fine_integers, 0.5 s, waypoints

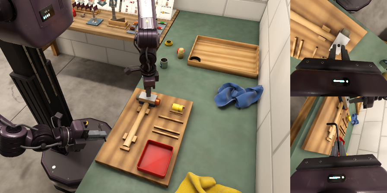R 396 -227 142, 60 63 -49, 34 35 87, 4. L 463 84 96, 0 1 -100, -45 89 0, 16. Base. Camera 715 -612 825, -25 65 -71, 94 35 -1
39596,-22720,14231,9142,22529,13159,400,46319,8419,9631,-7299,30540,85,1578,0,0,0

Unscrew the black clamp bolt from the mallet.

39590,-22740,14227,9069,22569,13189,47,46228,8489,8527,-5828,30812,24,1578,-53,37,0
